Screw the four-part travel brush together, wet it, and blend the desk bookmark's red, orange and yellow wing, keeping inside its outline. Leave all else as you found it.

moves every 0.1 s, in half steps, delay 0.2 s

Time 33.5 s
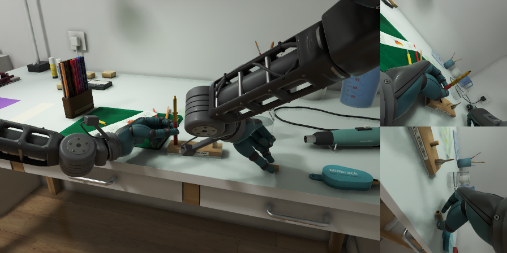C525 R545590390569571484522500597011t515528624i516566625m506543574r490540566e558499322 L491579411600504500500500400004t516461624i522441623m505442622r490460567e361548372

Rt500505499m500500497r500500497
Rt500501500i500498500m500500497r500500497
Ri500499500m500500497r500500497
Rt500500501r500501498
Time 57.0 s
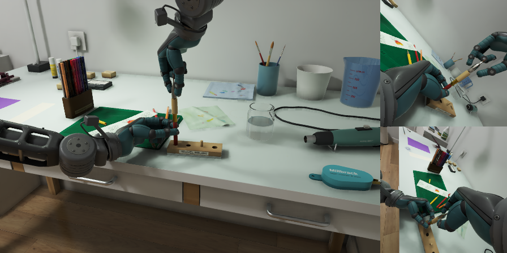C525 R492554413506600496441506580010t515529624i515565625m507544575r490540566e554460334 L491579411600504500500500400004t516461624i522441623m505442622r490460567e361548372

R501500497501432502500
R501498497500422500500
R501500497502412499500
R501500497501402502500e476536544
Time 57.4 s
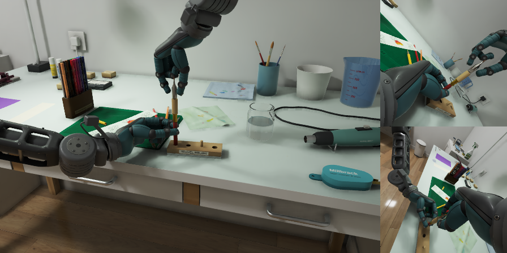C525 R492554413506600499413506548010t515529624i515565625m507544575r490540566e556472334 L491579410600504500500500400004t516461624i522441623m505442622r490460567e361548372

R501502497501390502500
R502500499501380502500e449520575
R504502498503376501500
R504502500502376499500e437504573
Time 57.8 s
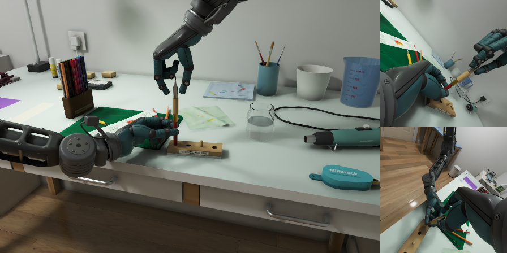C525 R492554412505600503402506481010t515529624i515565625m507544575r490540566e550479345 L491579411600504500500500400004t516461624i522441623m505442622r490460567e361548372

R504502500502376499500
R505502502501374497500e434490562
R505502502501374497500
R505502502501376497500e451484538
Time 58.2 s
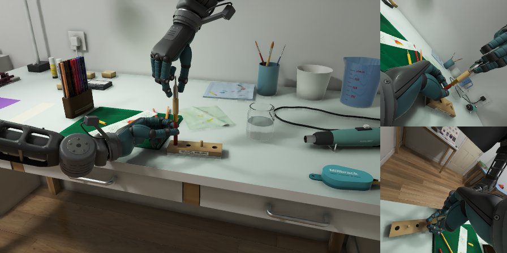C525 R493554412500600507450506413010t515529624i515565625m507544575r490540566e538479357 L491579411600504500500500400004t516461624i522441623m505442622r490460567e361548372

R505502502501392497500
R505500502501414497500e475480518
R503500503501448497500
hold
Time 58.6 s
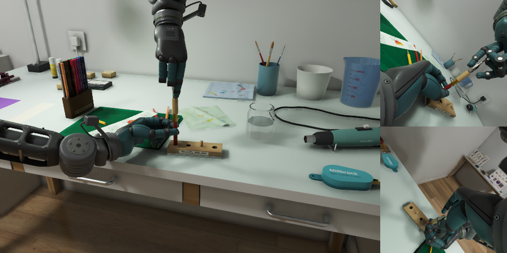C525 R493554412495600505527506404010t515529624i515565625m507544575r490540566e530477363 L491579411600504500500500400004t516461624i522441623m505442622r490460567e361548372

hold
hold
R500500500500500500500
hold
